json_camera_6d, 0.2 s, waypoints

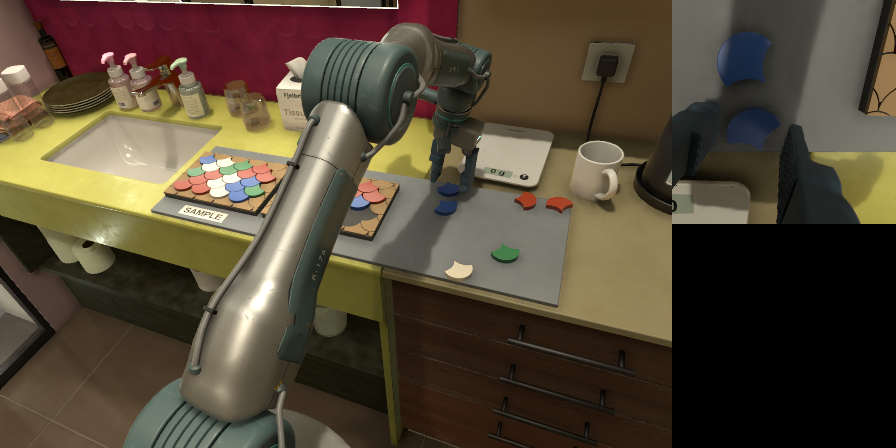R 216 -103 1023, -1 68 74, -82 -43 38, 50. Base. Camera 1500, -12 -74 -67
{"arm": {"position": [0.216, -0.103, 1.023], "rotation": [-0.576, 0.598, -0.558, -0.817, -0.432, 0.381], "gripper": 0.050}, "base": [0.000, 0.000, 0.000]}

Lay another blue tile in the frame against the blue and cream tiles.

{"arm": {"position": [0.214, -0.103, 1.024], "rotation": [-0.576, 0.598, -0.558, -0.817, -0.432, 0.381], "gripper": 0.050}, "base": [0.000, 0.000, 0.000]}
